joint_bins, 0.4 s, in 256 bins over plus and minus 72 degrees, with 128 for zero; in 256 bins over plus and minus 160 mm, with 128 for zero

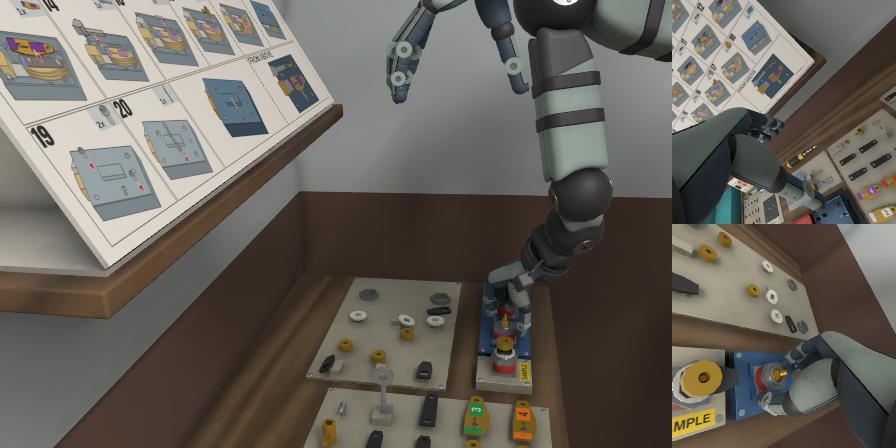R joints 111 4 18 125 54 26 74, 390 -270 842, -1 1 -100, 58 -81 -1, 23, tips 13 14 104, 12 65 105, 6 36 61, -8 33 54. L joints 164 1 45 99 42 -30 6, 487 22 1233, 0 0 -100, -100 0 0, 81, tips 13 10 103, 18 -89 104, 3 -89 105, -11 -90 102. Torso joints 775. Base. Camera 537 585 1320, 10 -93 -34, -99 -9 -6

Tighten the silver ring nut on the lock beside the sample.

134 143 111 137 88 164 54 74 128 128 128 128 128 128 127 128 129 128 128 129 128 128 128 128 128 128 128 255 128 128 128 128 128 128 128 128 128 128 128 128 128 128 128 128
